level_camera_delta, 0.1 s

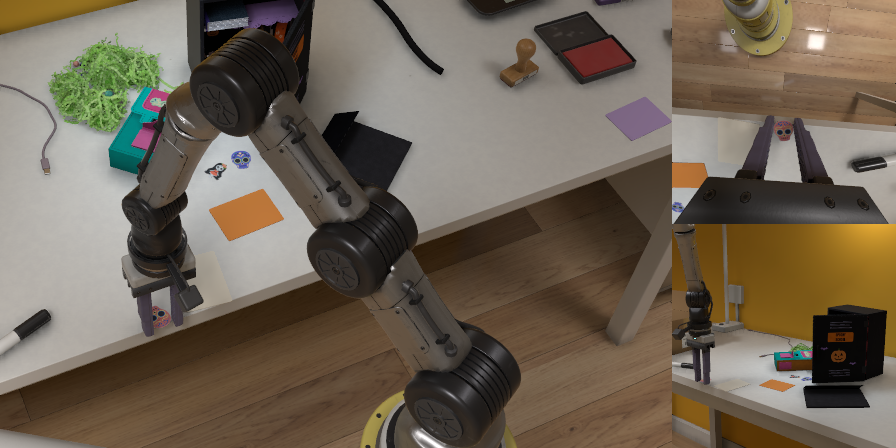R -125 1220 808, 0 100 0, -89 0 -45, 28. Camera 1238, 6 78 63, 100 -8 0

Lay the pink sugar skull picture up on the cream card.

R499494517500509500497
